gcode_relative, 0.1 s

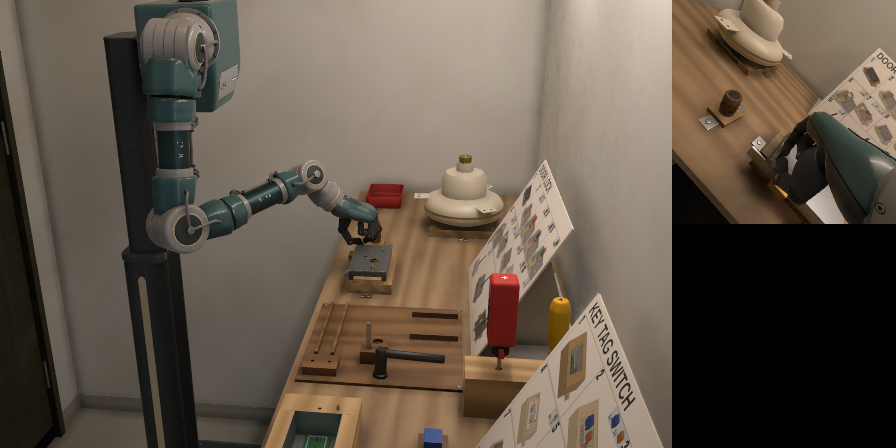R 391 65 45, 13 7 -99, 94 30 14, 0, tips 18 35 107, 19 53 108, 6 45 62, -10 43 55, -22 42 51. Base. Camera 578 -1538 693, -15 93 -35, 99 15 -2

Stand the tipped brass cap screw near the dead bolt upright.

G91 G1 X0.1 Y0.0 Z-1.5 A0.0 B0.0 C0.0 S0.5
